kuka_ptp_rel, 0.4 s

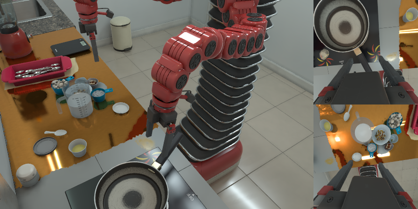R joints 34 37 -29 5 19 -40 46, 646 -54 275, 0 0 -100, -26 -97 -1, 80. L joints 71 33 -27 4 10 -34 -13, 653 446 216, 17 0 -99, 0 -100 0, 80. Torso joints 688. Camera 907 870 799, -39 -65 -66, -85 52 0

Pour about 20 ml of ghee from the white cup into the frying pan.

R: PTP_REL {A1 1.14, A2 0.42, A3 -0.36, A4 -0.58, A5 1.24, A6 0.60, A7 -0.19}
L: PTP_REL {A1 -5.72, A2 -1.24, A3 -1.94, A4 0.00, A5 -5.14, A6 3.03, A7 8.04}
SET_torso({t1 3.0})
